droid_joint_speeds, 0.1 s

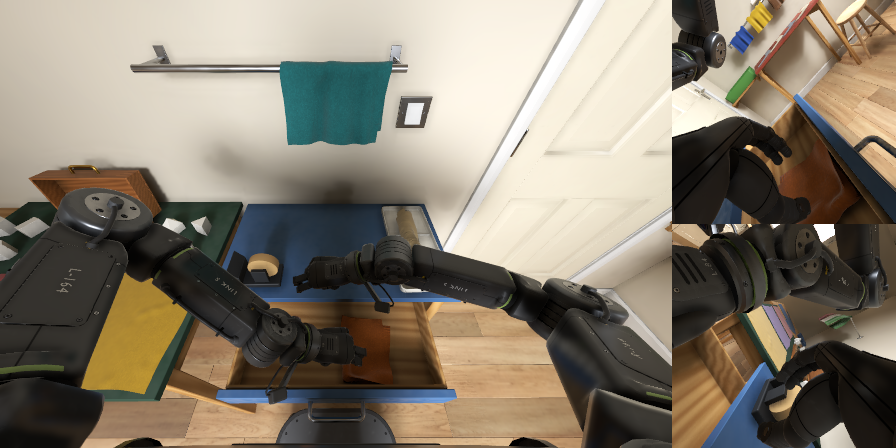R joints 52 39 -73 122 -108 38 147, 384 52 919, 25 39 -88, -19 92 36, 44, tips 13 11 104, 20 68 106, 5 68 105, -8 34 56, -18 33 50. L joints 89 28 -135 136 -1 -30 67, 259 -16 831, 9 -17 -98, 0 99 -17, 44, tips 13 -11 104, 20 -68 106, 5 -68 105, -8 -33 55, -18 -33 50. Torso joints 713. Base. Head 0 46. Camera 134 0 1384, 69 0 -72, 0 -100 0

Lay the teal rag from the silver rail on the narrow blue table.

[0.69, -0.06, -0.16, -0.16, 1.14, -1.00, -0.28, 0.45, 0.000, 0.000, 0.000, 0.000, 0.000, 0.000, 0.000, 0.000, 0.000, 0.000, 0.000, 0.000, 0.000, 0.000, 0.000, 0.01, 0.00, 0.00, 0.01, 0.00, 0.00, 0.00, 0.45, 0.000, 0.000, 0.000, 0.000, 0.000, 0.000, 0.000, 0.000, 0.000, 0.000, 0.000, 0.000, 0.000, 0.000, 0.000, -0.002, 0.000, 0.000, 0.00, 0.00, 0.00]
